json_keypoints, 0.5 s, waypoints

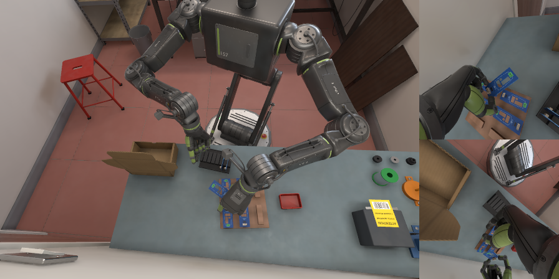R 506 37 139, 71 38 -59, -61 -10 -79, 5, tips 15 33 124, 15 61 126, 7 43 74, -10 40 66, -21 39 60. L 565 207 102, -14 -13 -98, -98 18 12, 18, tips 17 -23 107, 17 -69 108, 6 -43 68, -10 -41 61, -22 -41 55. Base. Camera 691 263 813, -37 -29 -88, -48 87 -8
{"right": {"points": [420.6, -8.8, 209.8, 513.2, 38.0, 148.3, 498.2, 35.7, 128.9], "thumb": [15.1, 32.5, 124.1], "index": [15.4, 61.2, 125.6], "middle": [6.5, 43.2, 74.2], "ring": [-9.8, 40.4, 66.1], "little": [-21.4, 39.3, 59.7]}, "left": {"points": [582.5, 222.3, 219.4, 546.7, 210.2, 103.9, 584.3, 203.1, 99.4], "thumb": [17.1, -22.6, 106.8], "index": [17.3, -68.7, 108.0], "middle": [6.0, -43.4, 68.4], "ring": [-10.0, -40.7, 61.0], "little": [-21.8, -40.5, 55.2]}, "base": [0.0, 0.0, 0.000]}

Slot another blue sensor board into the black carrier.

{"right": {"points": [463.5, -27.9, 206.1, 549.9, 38.6, 154.6, 541.2, 29.1, 133.7], "thumb": [15.0, 31.8, 124.3], "index": [15.3, 61.9, 125.5], "middle": [6.5, 43.2, 74.3], "ring": [-9.8, 40.3, 65.3], "little": [-21.2, 39.3, 59.7]}, "left": {"points": [578.9, 157.3, 216.1, 540.5, 114.4, 109.4, 571.8, 126.0, 99.2], "thumb": [16.4, -24.3, 105.0], "index": [17.4, -64.8, 106.1], "middle": [6.0, -43.4, 68.9], "ring": [-10.1, -40.4, 61.6], "little": [-21.5, -40.5, 55.1]}, "base": [-0.1, 0.1, 0.000]}
